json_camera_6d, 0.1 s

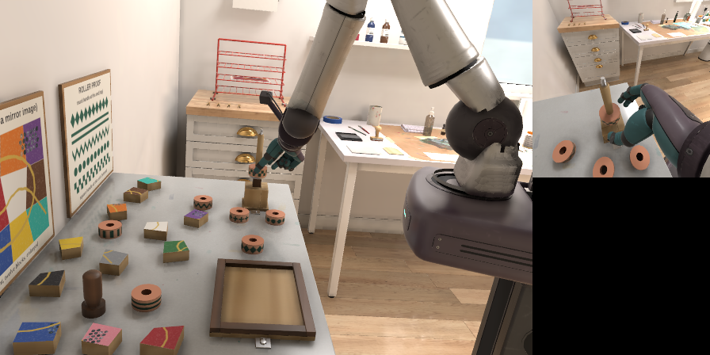R -1 -29 1102, -58 62 53, 50 -23 83, 62, tips 15 8 125, 24 85 125, 7 85 125, -10 41 65, -21 39 59. Base. Camera 453, 9 -94 -33
{"arm": {"position": [-0.001, -0.029, 1.102], "rotation": [-0.640, -0.748, 0.177, 0.504, -0.235, 0.831], "gripper": 0.062, "thumb": [0.015, 0.008, 0.125], "index": [0.024, 0.085, 0.125], "middle": [0.007, 0.085, 0.125], "ring": [-0.010, 0.041, 0.065], "little": [-0.021, 0.039, 0.059]}, "base": [0.000, 0.000, 0.000]}

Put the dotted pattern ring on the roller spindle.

{"arm": {"position": [0.025, -0.003, 1.060], "rotation": [-0.604, -0.747, 0.277, 0.605, -0.203, 0.770], "gripper": 0.062, "thumb": [0.015, 0.008, 0.125], "index": [0.024, 0.085, 0.125], "middle": [0.007, 0.085, 0.125], "ring": [-0.010, 0.041, 0.066], "little": [-0.021, 0.040, 0.060]}, "base": [0.000, 0.000, 0.000]}
